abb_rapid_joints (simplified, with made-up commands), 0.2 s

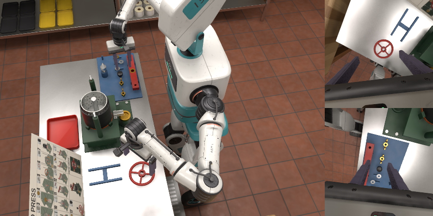R joints 109 71 -106 134 95 -87 -32, 322 -272 165, 0 0 -100, 100 7 0, 54. L joints 102 74 -91 128 100 -96 -87, 340 300 205, 0 0 -100, 62 -79 0, 128. Torso joints 388. Base. Camera 388 879 1409, -13 -56 -82, -98 22 1
T_ROB_R: MoveAbsJ [108.8,71.1,-106.3,134.2,95.4,-86.7,-31.7], v10, fine, tool0;
T_ROB_R: g_MoveTo 54.5;
T_ROB_L: MoveAbsJ [102.1,73.8,-90.8,128.3,99.6,-96.4,-86.9], v10, fine, tool0;
T_ROB_L: g_MoveTo 128.0;
Set_torso [388.5];
Set_base [0.0,0.0,0.0];

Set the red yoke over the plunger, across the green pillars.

T_ROB_R: MoveAbsJ [106.5,81.8,-108.2,138.0,90.3,-87.3,-35.5], v300, fine, tool0;
T_ROB_L: MoveAbsJ [102.2,73.7,-90.8,128.3,99.5,-96.5,-86.9], v10, fine, tool0;
